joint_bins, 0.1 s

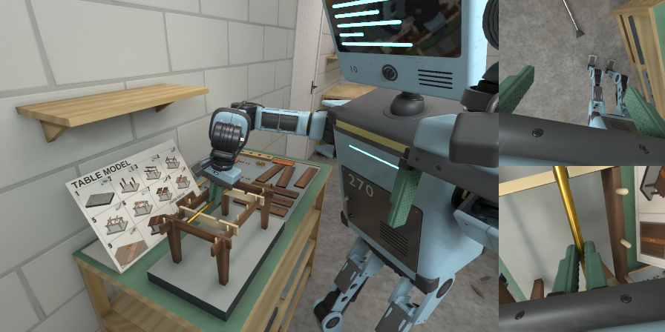R joints 111 43 -87 108 -98 100 25, 488 -229 197, 14 -18 -97, 61 -76 23, 9. L joints 151 55 -95 98 120 -115 49, 400 318 440, 0 0 -100, 0 -100 0, 110. Torso joints 470. Base. Camera 662 416 621, -37 -83 -43, -92 40 1

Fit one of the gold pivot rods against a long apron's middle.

128 128 128 128 128 128 128 65 128 128 128 128 128 128 128 255 128 128 128 128
